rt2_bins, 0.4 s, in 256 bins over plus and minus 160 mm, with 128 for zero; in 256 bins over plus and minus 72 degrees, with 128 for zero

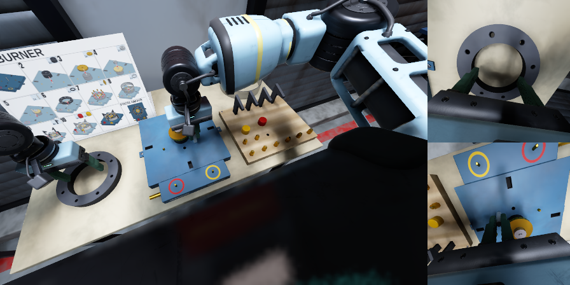R 452 -65 74, -1 -1 -100, 1 100 -1, 11. L 485 293 20, 0 1 -100, 0 100 1, 84. Base. Head -22 58. Camera 187 -26 445, 49 -20 -85, -37 -93 0

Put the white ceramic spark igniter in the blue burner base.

0 133 155 116 128 127 128 255 128 128 128 128 128 128 60 128 128 128 128 128
